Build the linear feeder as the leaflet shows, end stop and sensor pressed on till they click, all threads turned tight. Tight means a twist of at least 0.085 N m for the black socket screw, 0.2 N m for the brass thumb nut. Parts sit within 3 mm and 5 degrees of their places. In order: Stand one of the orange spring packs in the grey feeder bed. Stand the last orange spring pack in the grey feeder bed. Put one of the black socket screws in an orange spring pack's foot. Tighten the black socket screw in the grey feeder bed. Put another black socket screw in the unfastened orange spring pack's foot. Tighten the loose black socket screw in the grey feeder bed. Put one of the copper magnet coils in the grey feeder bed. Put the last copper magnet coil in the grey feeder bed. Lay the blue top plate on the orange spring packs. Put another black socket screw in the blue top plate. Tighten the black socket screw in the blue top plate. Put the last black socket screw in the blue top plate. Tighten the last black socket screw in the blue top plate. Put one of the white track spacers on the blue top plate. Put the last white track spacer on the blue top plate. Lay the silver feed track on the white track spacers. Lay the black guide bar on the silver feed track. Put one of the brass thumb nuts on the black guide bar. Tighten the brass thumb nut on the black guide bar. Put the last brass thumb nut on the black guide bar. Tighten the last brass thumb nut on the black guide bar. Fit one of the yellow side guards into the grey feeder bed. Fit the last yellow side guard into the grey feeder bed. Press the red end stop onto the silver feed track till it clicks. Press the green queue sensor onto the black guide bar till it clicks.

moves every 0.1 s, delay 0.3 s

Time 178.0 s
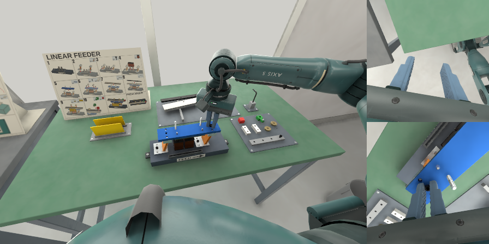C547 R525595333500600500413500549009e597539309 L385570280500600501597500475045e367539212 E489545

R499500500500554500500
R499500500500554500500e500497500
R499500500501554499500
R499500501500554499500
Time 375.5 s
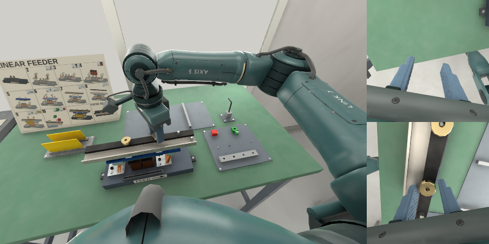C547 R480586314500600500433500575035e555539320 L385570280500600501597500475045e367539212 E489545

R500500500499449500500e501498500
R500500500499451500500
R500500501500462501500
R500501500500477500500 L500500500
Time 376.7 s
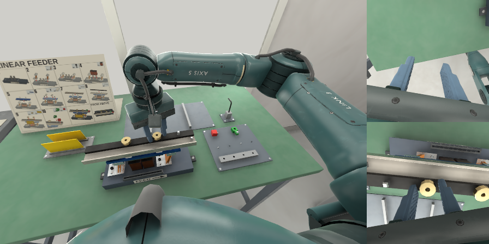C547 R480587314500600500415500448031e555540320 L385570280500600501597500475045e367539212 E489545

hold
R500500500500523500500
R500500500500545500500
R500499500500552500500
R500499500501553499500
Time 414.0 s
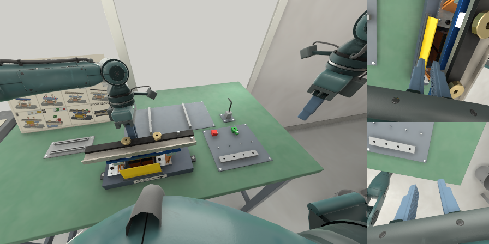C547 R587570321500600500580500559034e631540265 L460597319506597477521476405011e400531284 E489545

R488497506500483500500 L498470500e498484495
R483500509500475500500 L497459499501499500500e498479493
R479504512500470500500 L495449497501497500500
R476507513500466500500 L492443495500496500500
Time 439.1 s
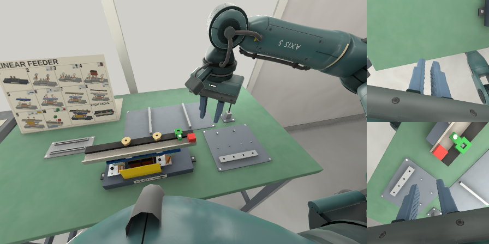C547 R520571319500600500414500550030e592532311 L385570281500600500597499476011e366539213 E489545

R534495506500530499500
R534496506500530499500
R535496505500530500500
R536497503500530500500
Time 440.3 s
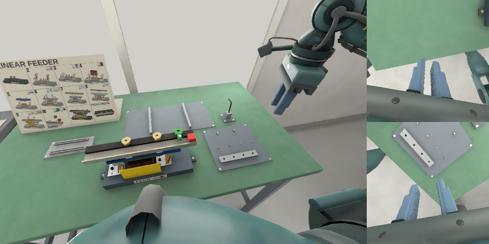C547 R567567323499600500534500594030e623536281 L385570281501600500597499476011e366539212 E489545

R525504496500522500500
R519506497499518499500
R513506498499512499500
R508506499500507500500
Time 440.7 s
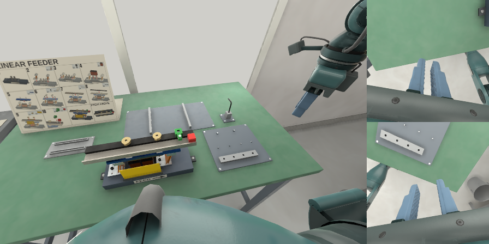C547 R581567321499600500570500572030e629538270 L385570281500600500597499476011e366539212 E489545

R504505499
R501502500500501500500
hold
hold
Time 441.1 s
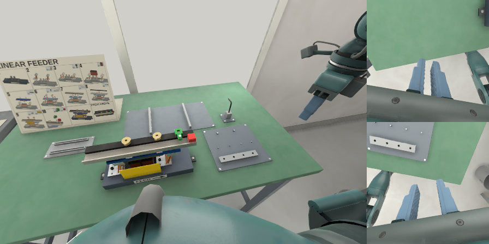C547 R587570320500600500581500559030e631540264 L385570281500600500597499476011e367539212 E489545

hold
hold
hold
hold
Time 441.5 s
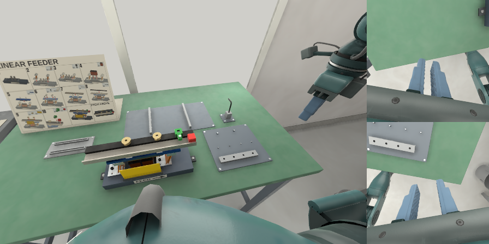C547 R587570320500600500581500559030e631540264 L385570281500600500597499476011e367539212 E489545

hold
hold
hold
hold
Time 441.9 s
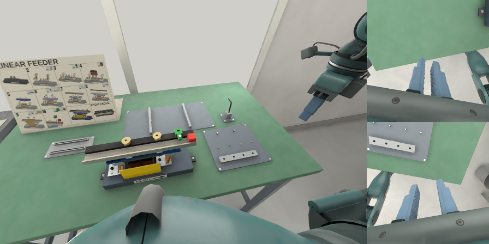C547 R587570320500600500581500559030e631540264 L385570281500600500597499476011e367539212 E489545

hold
hold
hold
hold
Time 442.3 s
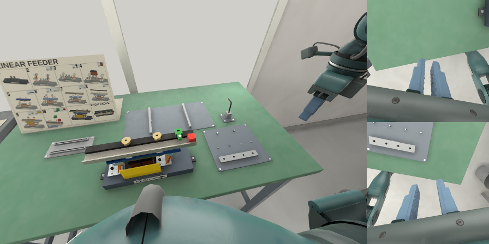C547 R587570320500600500581500559030e631540264 L385570281500600500597499476011e367539212 E489545

done
